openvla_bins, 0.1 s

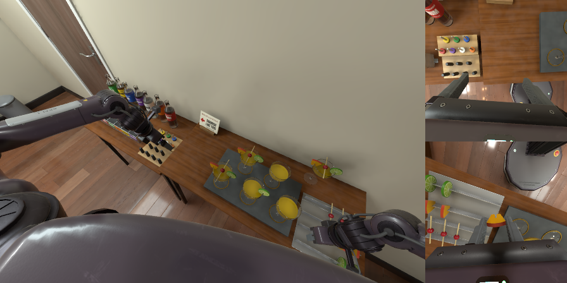R 382 358 570, -1 57 82, -100 -9 4, 37. L -235 -1 711, 19 37 91, 78 51 -37, 110. Base. Camera 820, 0 -58 -81

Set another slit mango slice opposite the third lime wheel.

118 119 124 129 112 108 84 128 128 128 128 128 128 255 128 128 128
